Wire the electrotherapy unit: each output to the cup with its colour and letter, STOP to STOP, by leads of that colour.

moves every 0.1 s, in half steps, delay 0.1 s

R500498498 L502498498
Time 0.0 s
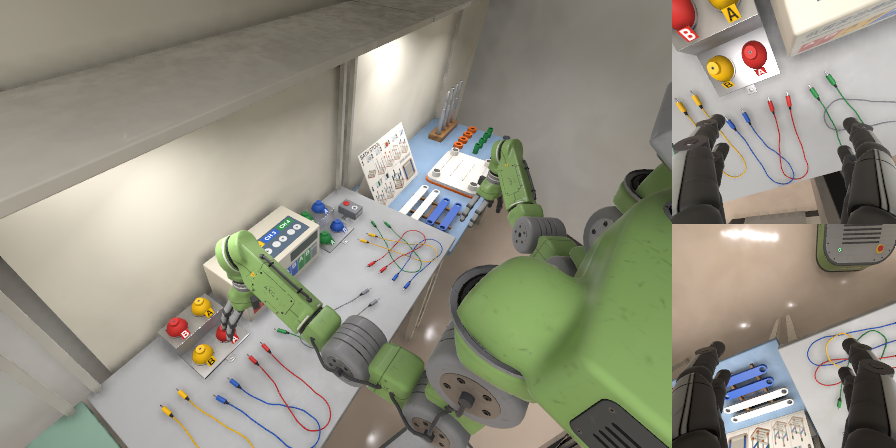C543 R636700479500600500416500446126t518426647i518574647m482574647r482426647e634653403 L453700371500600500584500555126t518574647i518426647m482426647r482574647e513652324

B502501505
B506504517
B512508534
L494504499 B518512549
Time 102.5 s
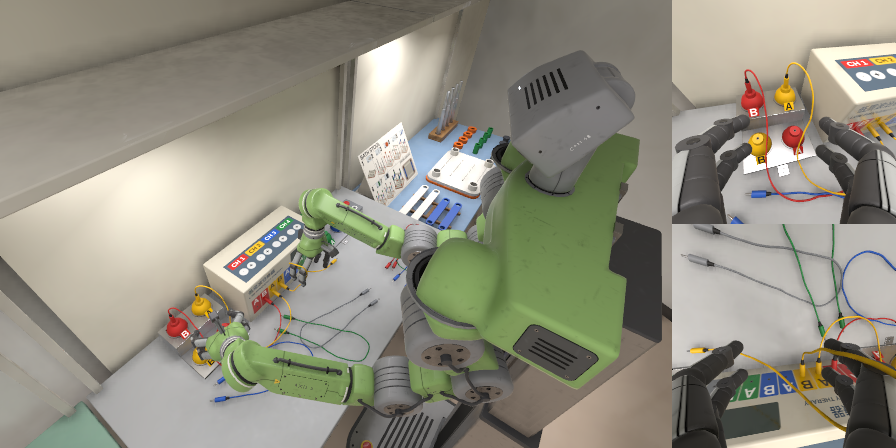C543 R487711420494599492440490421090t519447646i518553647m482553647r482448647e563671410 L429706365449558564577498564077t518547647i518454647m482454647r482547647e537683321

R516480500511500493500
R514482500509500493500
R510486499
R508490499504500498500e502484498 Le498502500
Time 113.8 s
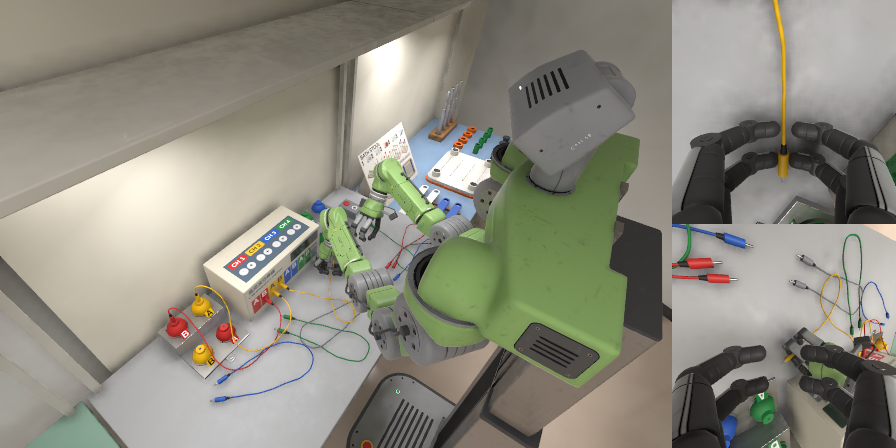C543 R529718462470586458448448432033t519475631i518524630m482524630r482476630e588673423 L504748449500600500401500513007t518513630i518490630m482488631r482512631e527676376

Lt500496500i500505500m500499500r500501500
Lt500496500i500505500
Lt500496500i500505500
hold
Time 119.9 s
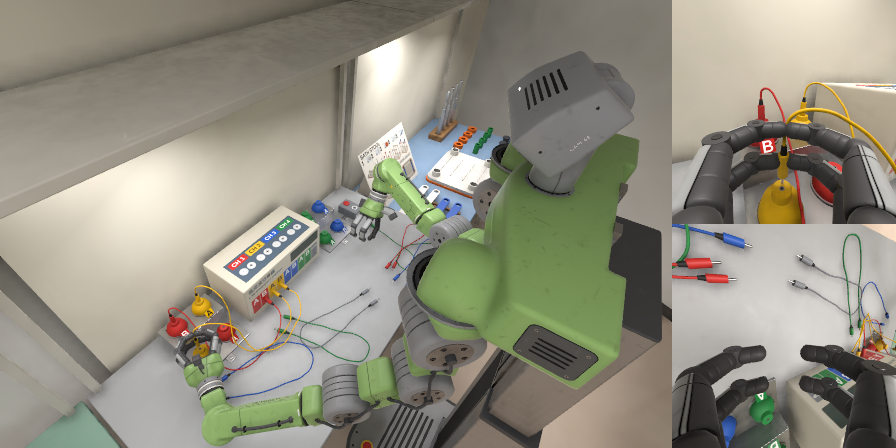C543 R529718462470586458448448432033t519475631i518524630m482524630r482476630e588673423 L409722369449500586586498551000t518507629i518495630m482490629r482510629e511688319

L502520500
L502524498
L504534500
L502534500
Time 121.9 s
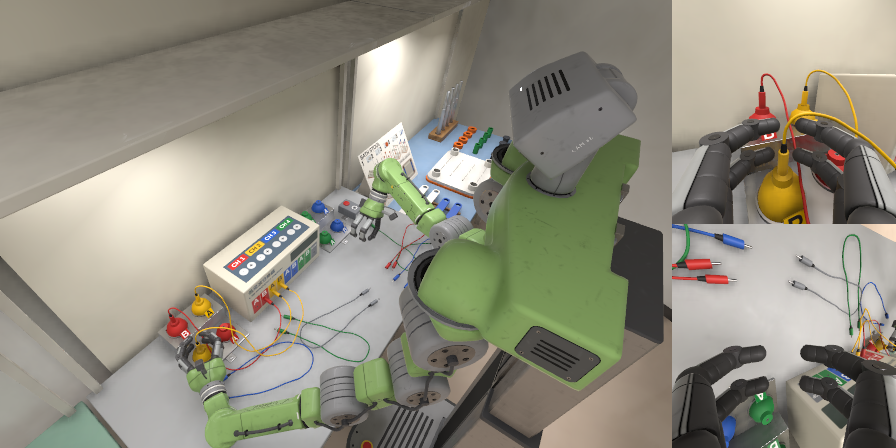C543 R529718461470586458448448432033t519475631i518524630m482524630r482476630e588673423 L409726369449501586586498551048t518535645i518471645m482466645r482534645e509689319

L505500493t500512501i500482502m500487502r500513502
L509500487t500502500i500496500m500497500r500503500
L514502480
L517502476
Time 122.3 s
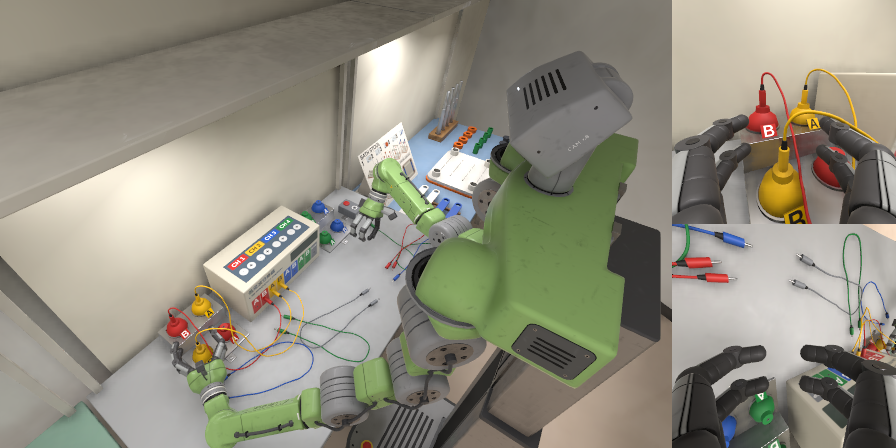C543 R529718462470586458448448432033t519475631i518524630m482524630r482476630e588673423 L410726367449501586586498551077t518547647i518453647m482453647r482547647e510689318

L519500472
L521498469
L522494467498500498500
L524488463494500497500
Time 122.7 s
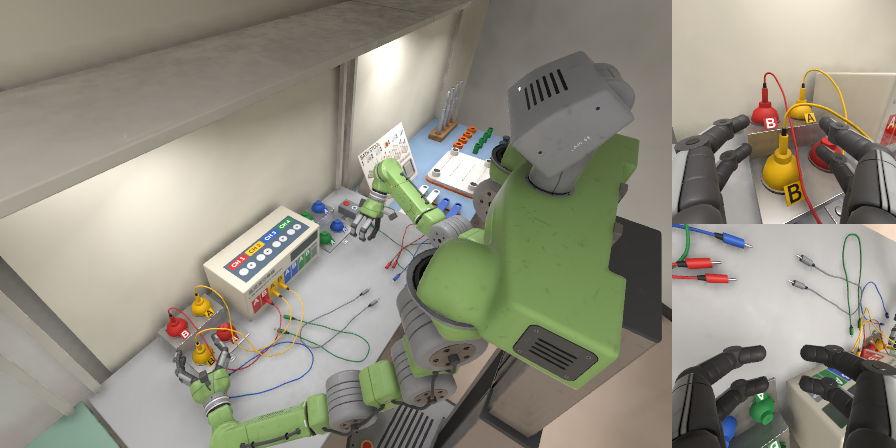C543 R529718462470586458448448432033t519475631i518524630m482524630r482476630e588673423 L415726360449502586586498551077t518546647i518454647m482454647r482547647e515690316

L525482457489500493500
L527478455485500492500
L529474454481500490500
L529472454476500487500
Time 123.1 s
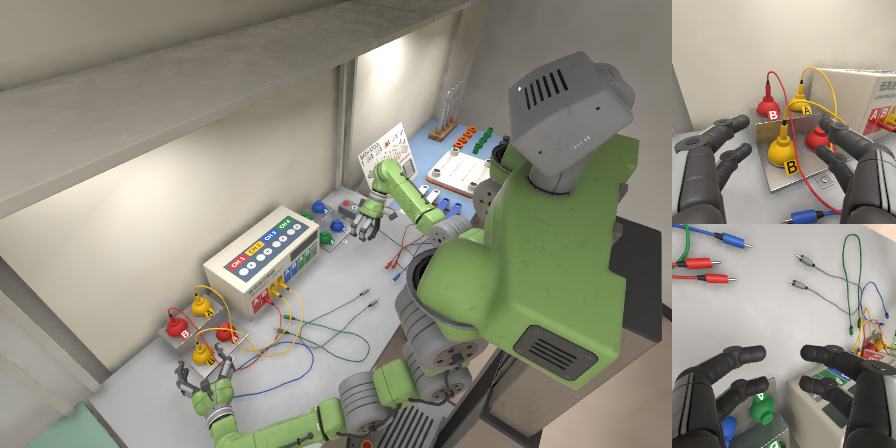C543 R529718461470586458448448432033t519475631i518524630m482524630r482476630e588673423 L420722350449514585585499552077t518546647i518454647m482454647r482547647e523688315

L529472452474500483500
L529472452472502483500
L529474454472502483500
L527476457472500483500
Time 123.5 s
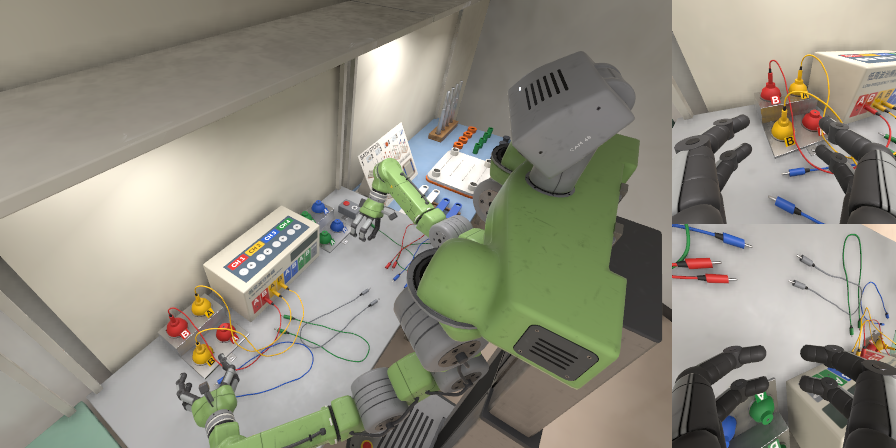C543 R529718462470586458448448432033t519475631i518524630m482524630r482476630e588673423 L426717340452537580585499552077t518546647i518454647m482454646r482547647e529683315

L524478461474500485500
Re500502500 L520482465478502486500e502474498
Re500504500 L517488474483502490500e500478498
L512492482487500493500
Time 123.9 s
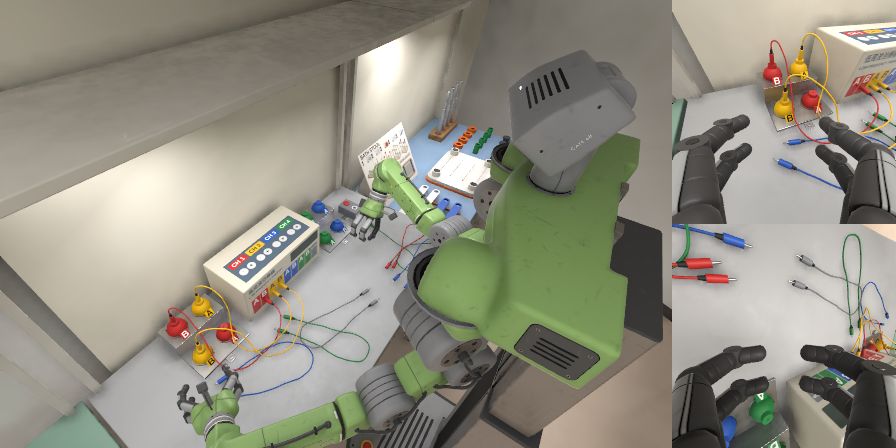C543 R529718462470586458448448432033t519475631i518524630m482524630r482476630e588673423 L430714333456553573585499552077t518546647i518454647m482454646r482547647e530680315

L507496491
L504498498498500498500
hold
hold
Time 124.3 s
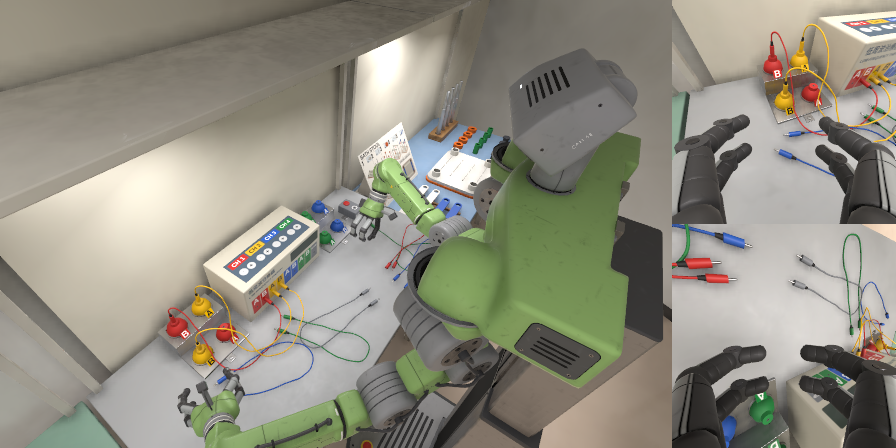C543 R529718462470586458448448432033t519475631i518524630m482524630r482476630e588673423 L432714331457557570585499553077t518546647i518454647m482454646r482547647e530678315

hold
R521498510 L512500517500502500500t500497499i500503500m500503499r500497500
R543498523502500500500 L521504538500506496500t500492493i500508492m500509492r500492492
R567498539511504495500 L520508566495514491500t500489488i500512487m500512486r500488487
R586500550523506489500 L519510590490522485500t500488485i500512485m500512486r500488485
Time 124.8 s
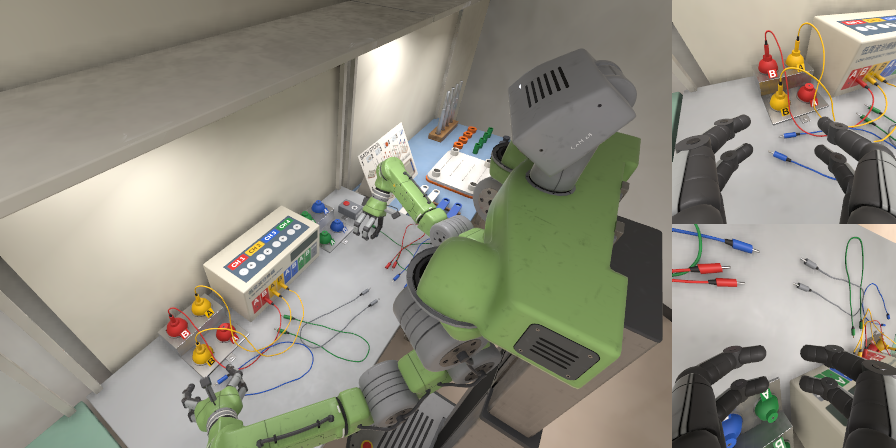C543 R535717465470586459448449431033t519475631i518524630m482524630r482476630e590672423 L434715337461559571587497550065t518541643i518459643m482460643r482541643e532678317

R601498559532502484500 L535510607486528482500t500490490i500511490m500510491r500489490
R608498564536498480500 L553510611484530482500t500493495i500510495m500509496r500490495
R610498566537496474500e515506490 L565510613484532484500i500503499m500503499r500497499e501496512
R610500566535496470500e511506493 L572510615482532486500t500497499i500504499m500504499r500496499e498504520
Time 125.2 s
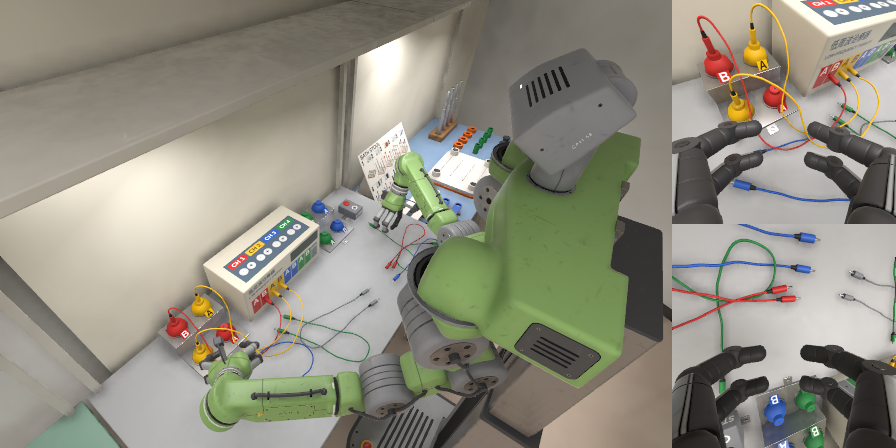C543 R557718479480596481442473423033t519475631i518524630m482524630r482476630e595674420 L443718360484570569594490532039t518529631i518473631m482473631r482527631e530676321

R604502560527496473500e510508501 L574510614480534486500t500498501i500501500m500501500r500499500
R591506552520500478500e506512503 L575510612481534488500t500501502i500510496m500511496r500490496
R561512537512502484500 L581508605481534492500t500498500i500501500m500501500r500499500
R535516520 L589508594481534494500
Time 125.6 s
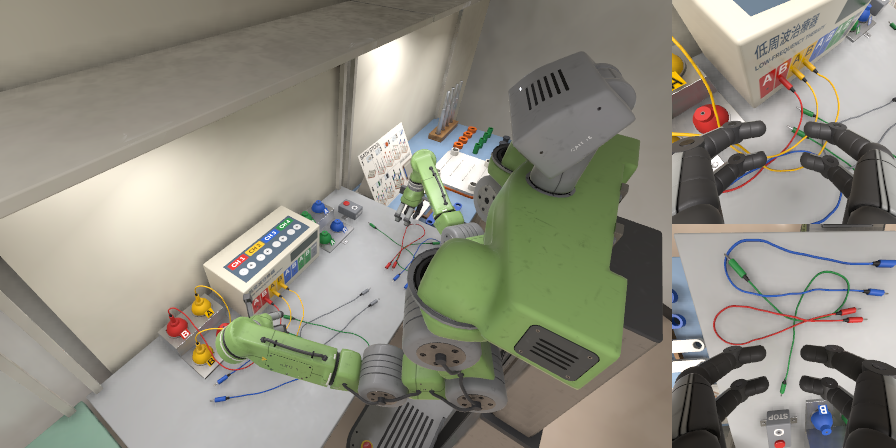C543 R577719491498600498440497420033t519475631i518524630m482524630r482476630e597677421 L459721384506580559598485510033t518527632i518478629m482478629r482522629e529675326

R517512508e500506502 L607506568481530496500r500503502e520502514
R508508503 L624506542484526498500m500498501e542510497
L634506523486526500500
R504498498502500500500 L631506517484528500500
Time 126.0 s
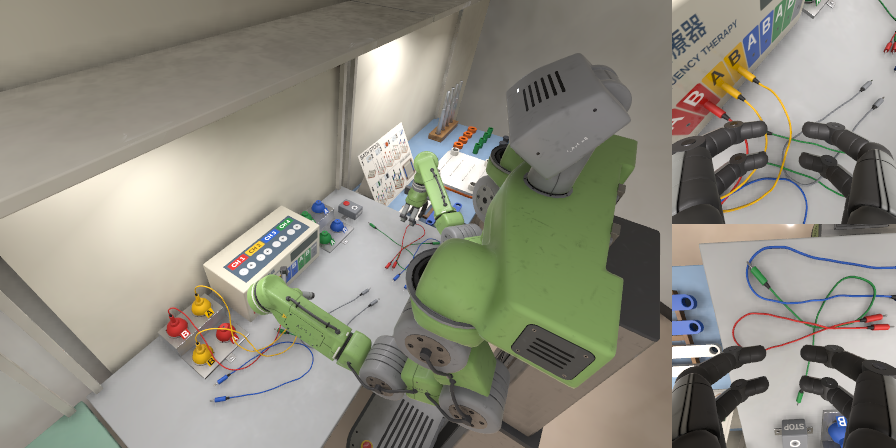C543 R580722494500600499440499420033t519475631i518524630m482524630r482476630e597678421 L480723397518587546598483494033t518525631i518476630m482476631r482524631e534676327

L614508531482530502500
L594510549480530504500
L582512565481530506500
L579510573483530508500
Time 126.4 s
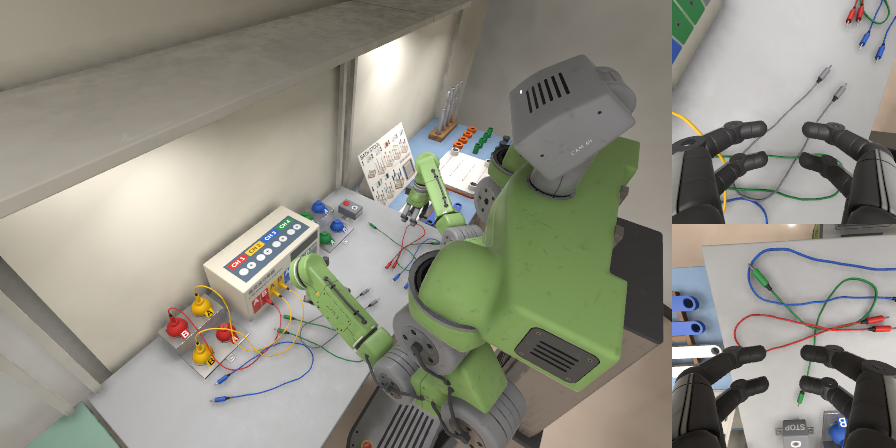C543 R581722494500600500440500420033t519475631i518524630m482524630r482476630e597678421 L507725405523593527595484473033t518525631i518475630m482475631r482524631e538674329

R500500498 L583510577483528510500
L588510580484528514500
L590510584486526516500
L590508584490522517500
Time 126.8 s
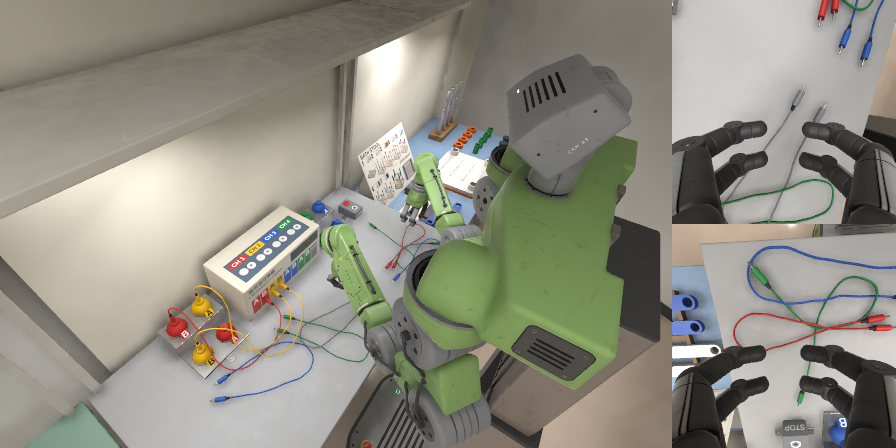C543 R581722494500600500440500420033t519475631i518524630m482524630r482476630e597678421 L525728422518598509589488455033t518525631i518475630m482475631r482524631e537672346

L582510579494518517500
L573510570496514515500
L559510558497510510500
L550512547499508508500
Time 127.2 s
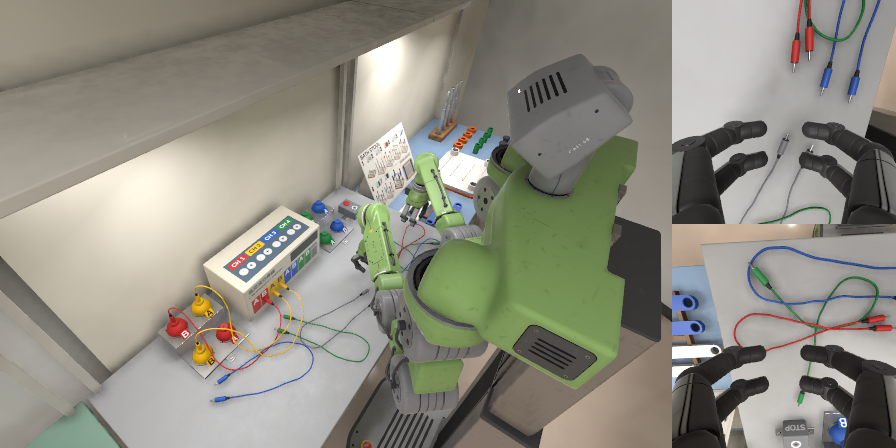C543 R581722494500600500440500420033t519475631i518524630m482524630r482476630e597678421 L541730439507600501583495445033t518525631i518475630m482475631r482524631e542668363

L545522541501506508500
L541530540501506508500
L527532525
L511530511
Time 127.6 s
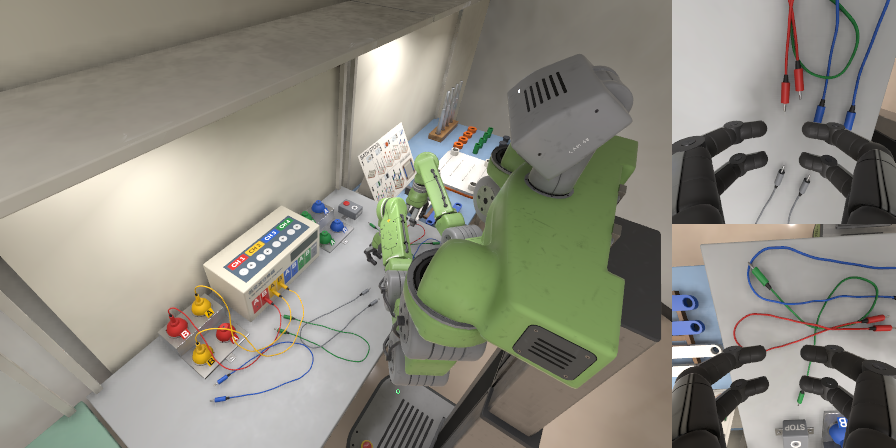C543 R581722494500600500440500420033t519475631i518524630m482524630r482476630e597678421 L550735447501600499581498441033t518525631i518475630m482475631r482524631e546667370

L502522502
L500512500
hold
hold
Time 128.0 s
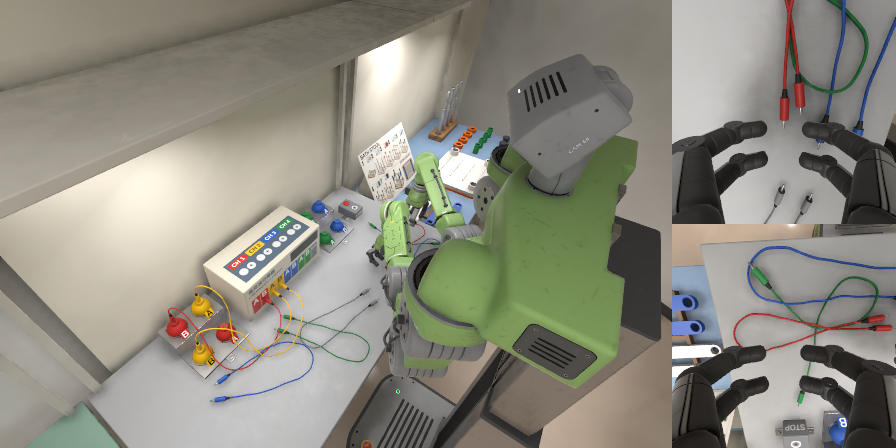C543 R581722494500600500440500420033t519475631i518524630m482524630r482476630e597678421 L551740449501600499581499441033t518525631i518475630m482475631r482524631e547669373

hold
hold
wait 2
L497500494
hold
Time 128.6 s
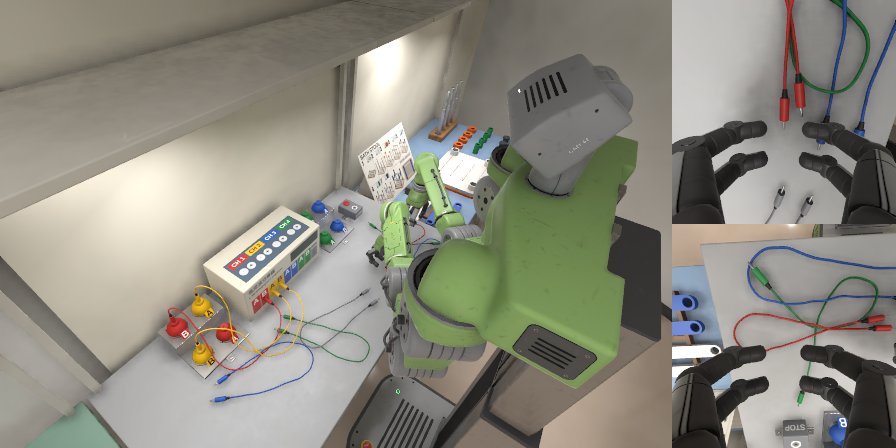C543 R581722494500600500440500420033t519475631i518524630m482524630r482476630e597678421 L551740449501600500581499441033t518525631i518475630m482475631r482524631e547669372

hold
hold
L502504498t500494500i500505500m500505500r500495500
L502510498
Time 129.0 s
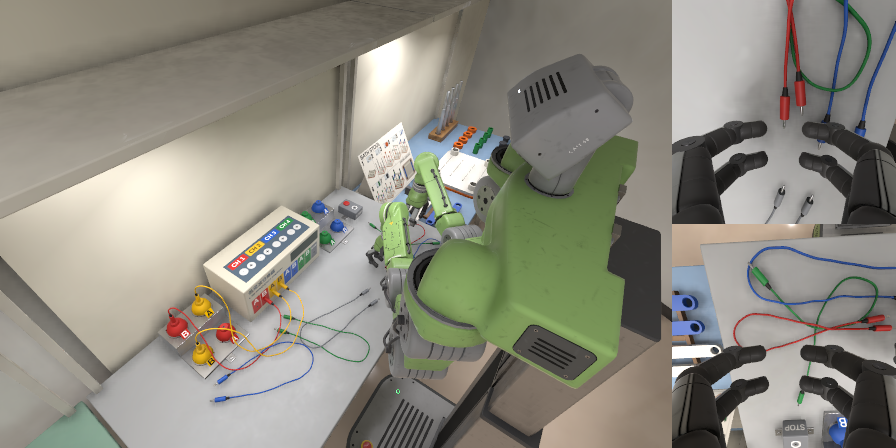C543 R581722494500600500440500420033t519475631i518524630m482524630r482476630e597678421 L551740449501600500581499441033t518525631i518475630m482475631r482524631e547669372

L500516498500500502500i500505500m500505500r500495500
L500516496t500497500i500505500m500505500r500495500
L500516496i500504500m500504500r500496500
L500514498t500498500
